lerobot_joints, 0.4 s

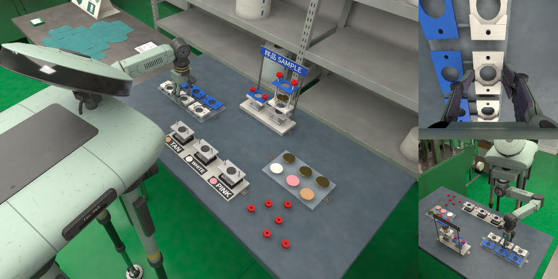R joints -73 102 81 97 77 98 76, 697 200 34, 0 0 -100, -98 21 0, 60. Torso joints 577. Base. Camera -110 -538 899, 55 40 -73, 59 -81 0
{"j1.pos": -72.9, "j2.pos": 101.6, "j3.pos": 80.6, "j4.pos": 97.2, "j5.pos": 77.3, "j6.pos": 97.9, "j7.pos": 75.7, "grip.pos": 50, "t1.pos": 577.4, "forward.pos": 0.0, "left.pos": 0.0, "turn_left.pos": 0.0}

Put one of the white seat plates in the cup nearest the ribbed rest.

{"j1.pos": -72.8, "j2.pos": 101.6, "j3.pos": 80.6, "j4.pos": 97.2, "j5.pos": 77.3, "j6.pos": 97.9, "j7.pos": 75.7, "grip.pos": 39, "t1.pos": 577.4, "forward.pos": 0.0, "left.pos": 0.0, "turn_left.pos": 0.0}
